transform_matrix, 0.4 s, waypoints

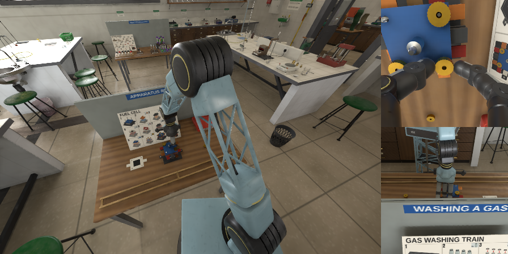R 597 311 893, 0 0 -100, 98 18 0, 24, tips 0 -25 176, 30 120 161, 0 23 178, -30 124 158. Camera 20 201 1643, 69 -2 -73, -3 -100 0
matrix: -0.184 0.983 -0.002 0.597 0.983 0.184 0.004 0.311 0.004 -0.001 -1.000 0.893; gripper: 0.024; thumb: 0.000 -0.025 0.176; index: 0.030 0.120 0.161; middle: 0.000 0.023 0.178; ring: -0.030 0.124 0.158

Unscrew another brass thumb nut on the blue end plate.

matrix: -0.454 0.891 -0.002 0.597 0.891 0.454 0.001 0.311 0.002 -0.002 -1.000 0.893; gripper: 0.005; thumb: 0.000 -0.016 0.173; index: 0.030 0.117 0.163; middle: 0.000 0.009 0.173; ring: -0.030 0.117 0.163
